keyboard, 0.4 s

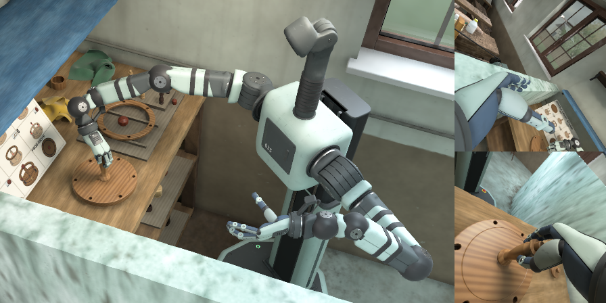R -280 1440 1319, 1 100 1, 67 0 -74, 22, tips 13 22 104, 20 57 105, 5 57 104, -8 34 53. L 144 1107 879, -80 -10 59, 60 -25 76, 81, tips 13 10 103, 18 -89 104, 3 -89 105, -11 -90 102. Base. Camera 1553, 7 72 70, 100 -9 0

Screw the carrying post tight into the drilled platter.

R> d1 f1 s1 e29 x15 thumb -1 2 0 index 0 -3 0 middle 0 -3 -1 ring 0 0 -3 L> w1
